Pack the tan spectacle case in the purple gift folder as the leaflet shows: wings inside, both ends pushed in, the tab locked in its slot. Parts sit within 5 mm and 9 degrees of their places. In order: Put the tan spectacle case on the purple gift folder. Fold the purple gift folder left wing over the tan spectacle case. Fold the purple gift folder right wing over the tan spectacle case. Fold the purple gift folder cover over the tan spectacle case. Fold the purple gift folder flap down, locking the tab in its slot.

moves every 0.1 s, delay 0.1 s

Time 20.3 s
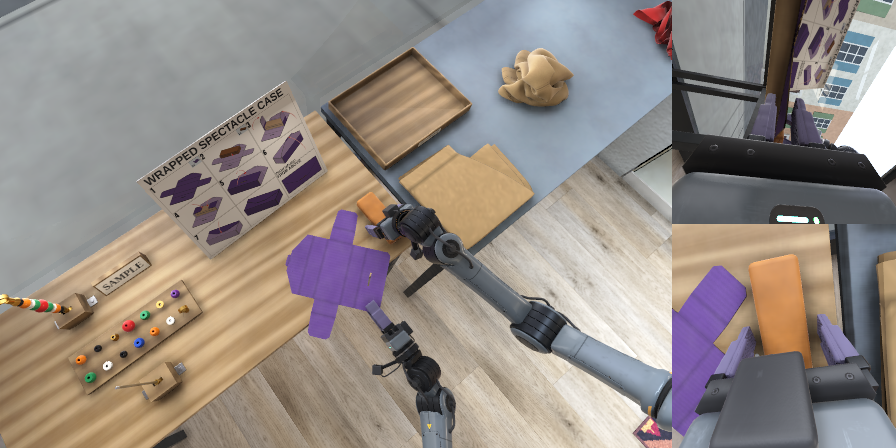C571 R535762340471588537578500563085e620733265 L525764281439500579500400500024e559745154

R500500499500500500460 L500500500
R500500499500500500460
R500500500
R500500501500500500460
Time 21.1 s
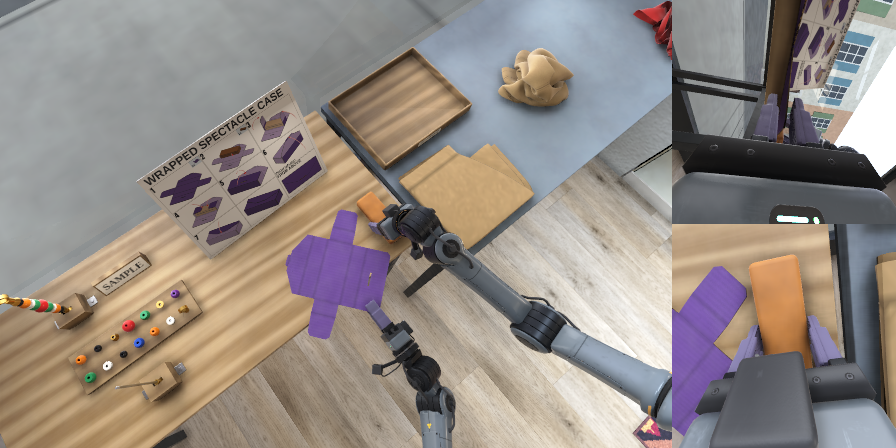C571 R535762340471588537578500563061e620733265 L525764281439500579500400500006e559745154

hold
hold
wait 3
R500489500
R500478500500499500500 L499500499500501500500
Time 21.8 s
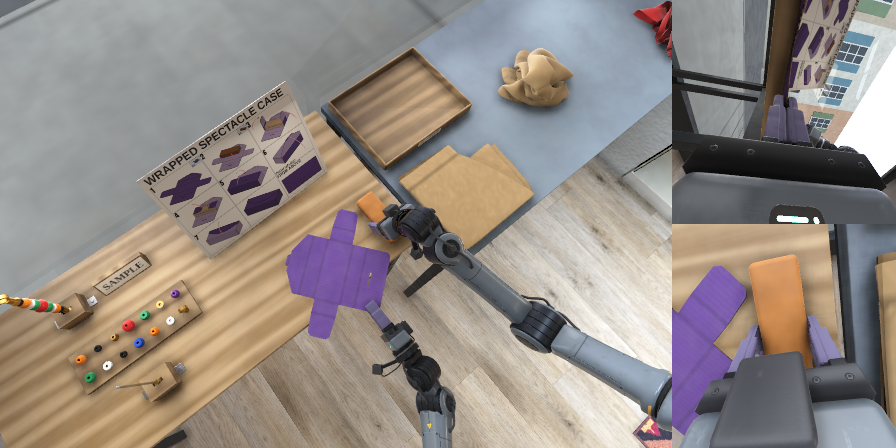C571 R535762340471589536578500563061e620733265 L525764281439500579500400500005e559745154

R498473499500494500500 L497500492500507500500
R498476496500488500500 L494500485500514500500
R494482487500484500500 L492500480500518500500
R491489480500482500500 L493500479500519500500e465486462
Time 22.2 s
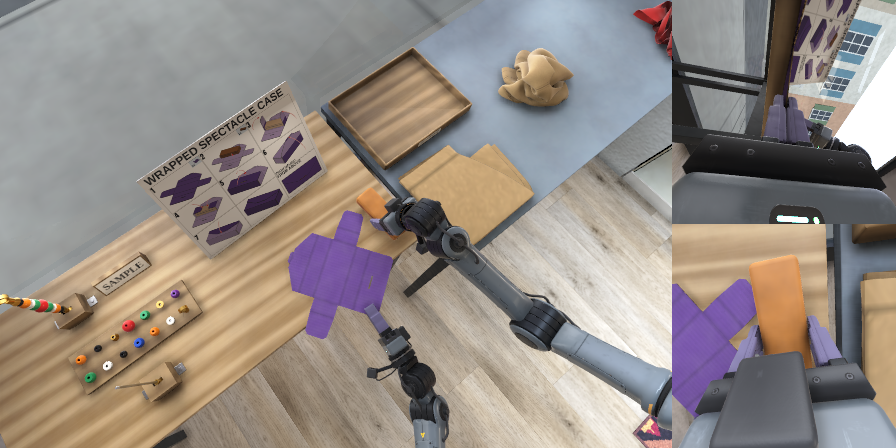C571 R534751339466588533570500572061e618732264 L523764277450500587500400500005e549743142

R491496478500481500500 L494500480500519500500e468483466
R491500478500481500500 L494499481500519500500
R491502478500481500500 L494500481500519500500
R490502478500482500500 L494500480500518500500
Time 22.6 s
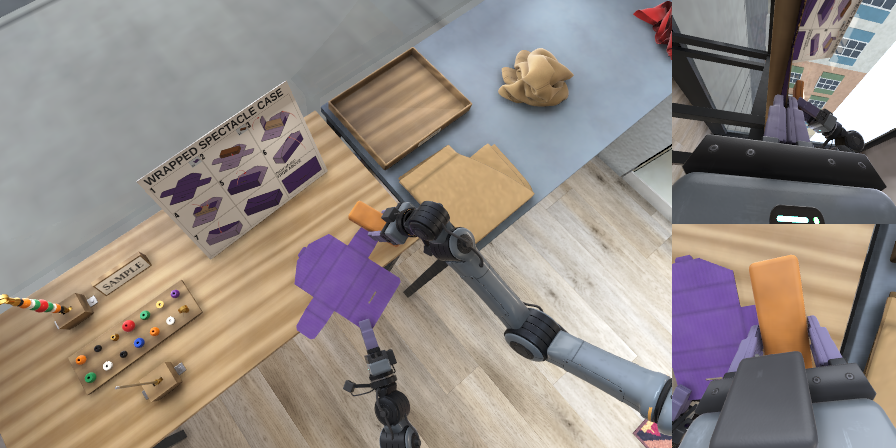C571 R530749329459588522546500589061e614733258 L520764268476500597500400500005e537736129

R490503477500482500500 L493500480500518500500
R490503477499481500500 L494500482500517500500
R490502478499481500500 L496500489500511500500
R491502478500482500500
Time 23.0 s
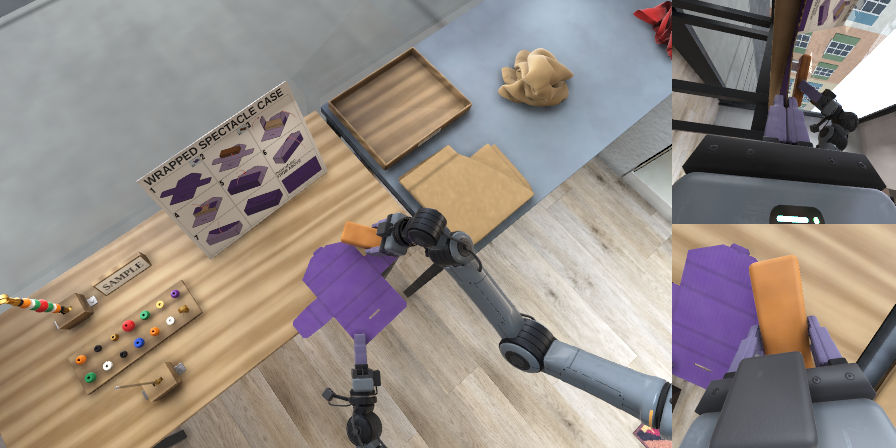C571 R526751319454588509519500598061e610732253 L518764260501500600500400500005e532730123

R491502478500482500500
R491502477500481500500
R490502477500481500500
R489502478500482500500
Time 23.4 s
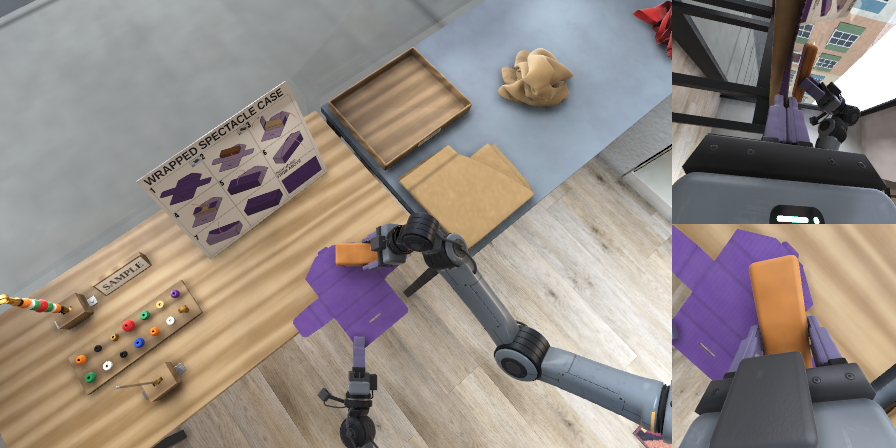C571 R522752308453588495490500600061e605729249 L518764260503500600500400500005e532730123

R490502478500482500500
R490502478500481500500
R491502480500481500500
R492502482500482500500
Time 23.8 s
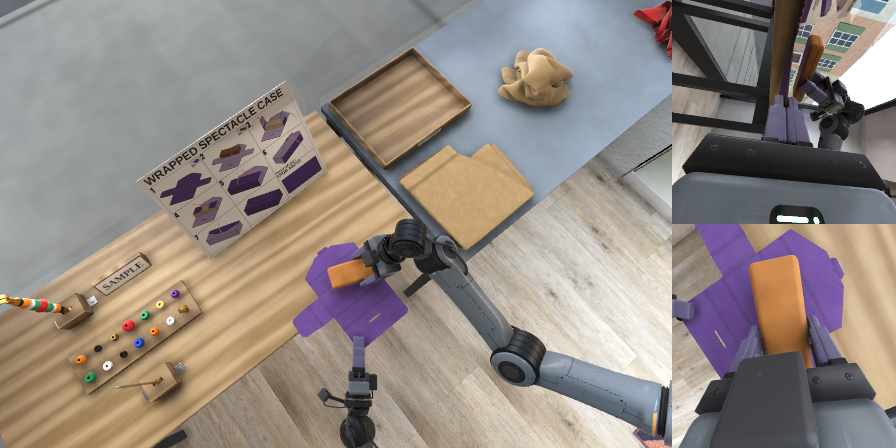C571 R517753299457588482462500593061e602725248 L518764260502500600500400500005e532730123

R493501485500482500500
R494501488499483500500
R496500493499489500500
R499499498
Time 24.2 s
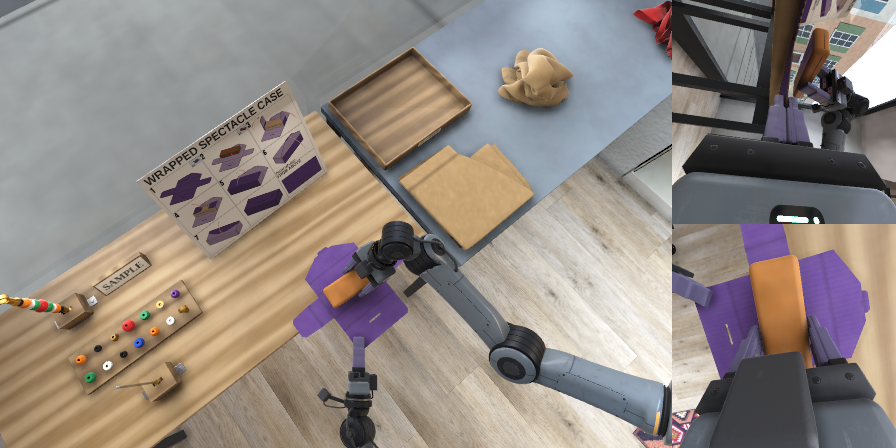C571 R514754292463588471440500580061e600719251 L518764260502500600500400500005e532730123

hold
hold
R500506500
R499513501501499500500
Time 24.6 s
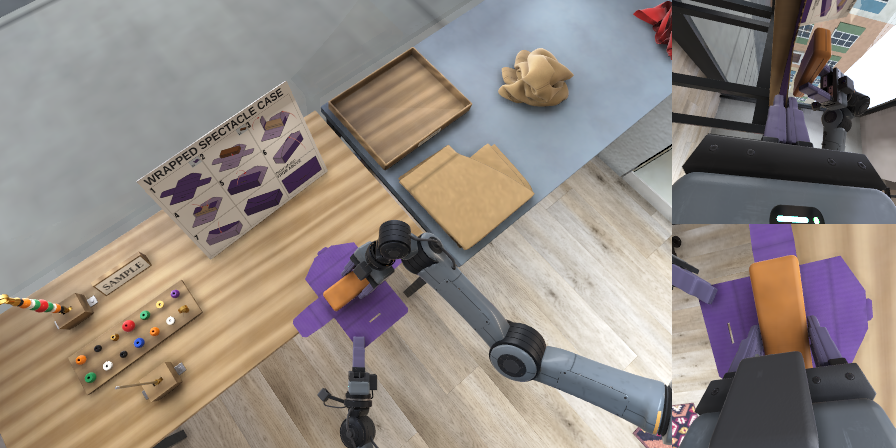C571 R514754292463588471439500579061e600719251 L518764260502500600500400500005e532730123

R500516501
R501514500500499500500 L500500500500500500515
R500512500
R500509500
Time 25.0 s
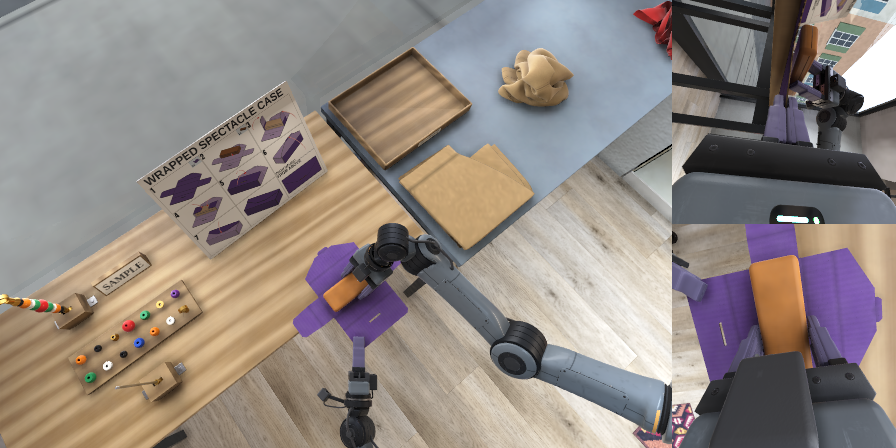C571 R514761292464588471437500578061e601721252 L518764260502500600500400500005e532730123

hold
R500503500
hold
hold
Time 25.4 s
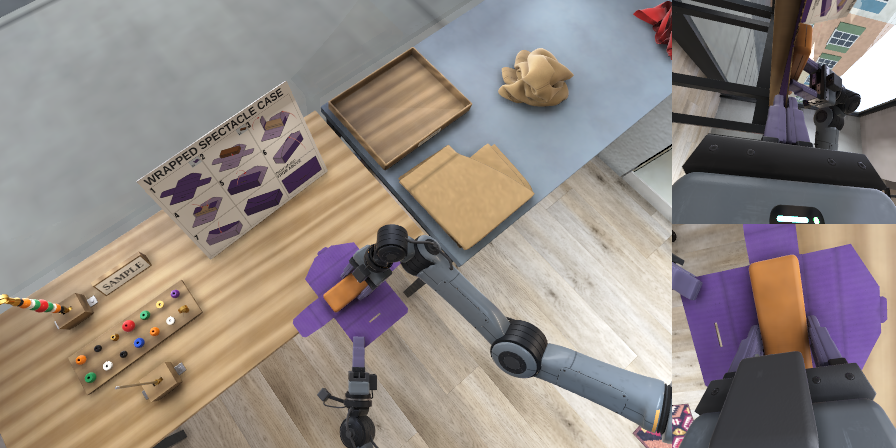C571 R514762292464588471437500578061e601721253 L518764260503500600500400500015e532730123

hold
hold
L488500495
L475500490
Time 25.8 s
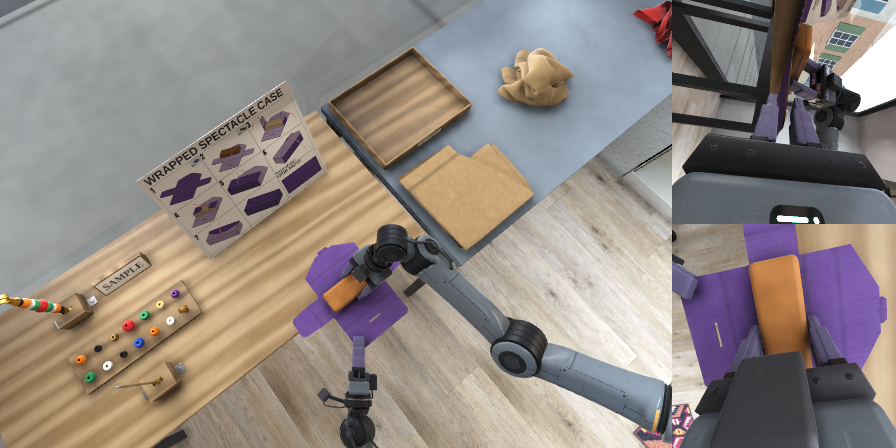C571 R514762292464588471437500578061e601721253 L516764259503500600500400500020e531730123

L468501489499498500500
L469502491498496500480
L470503493497491499500
L470505494495485498500
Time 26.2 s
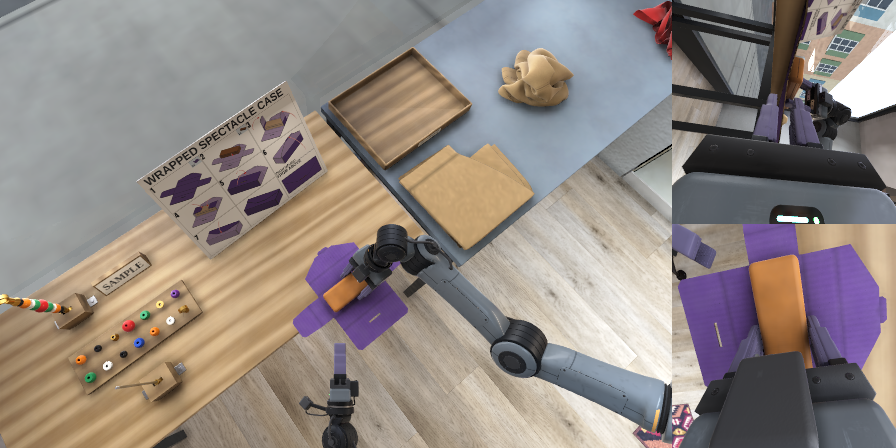C571 R514762292464588471437500578061e602721253 L502765255495503600499400503016e530728121

L471508496494483498500
L472507499494482498500e500499503
L474505505493482498500
L476503510493483498500
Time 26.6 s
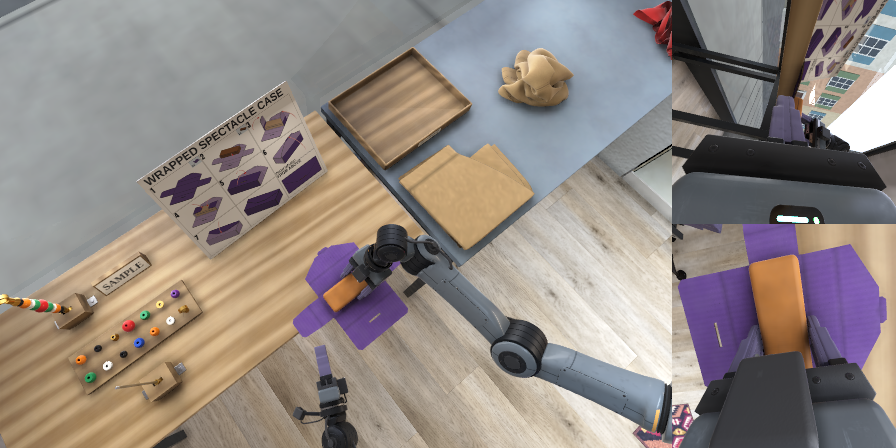C571 R514762292464588471437500578061e602721253 L489768255470513594494401512000e530728123

L481501512494483497500
L486500513494482498500
L490500511493482498500
L494497509494484498500
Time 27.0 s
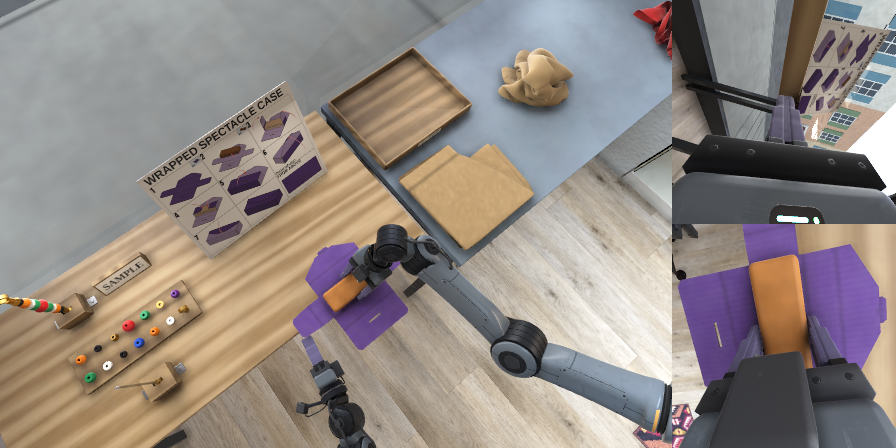C571 R514762292464588471437500578061e601721253 L482768260447523582487403518000e533729132

L497488505496490499500
L500478502
L501473503499505499500
L504472508498512499500
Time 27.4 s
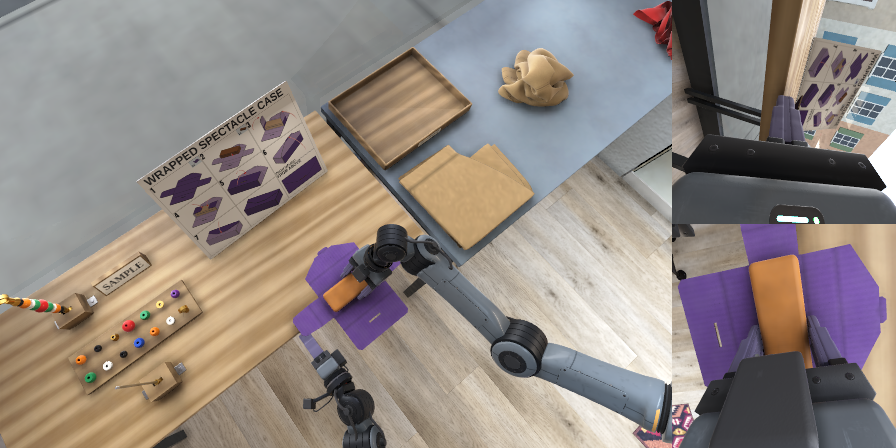C571 R514762292464588471437500578061e602721253 L482760262443527578484404521000e531727133

L508471515497516498500
L512472521497518498500
L516476525496518498500
L519483526495518498500
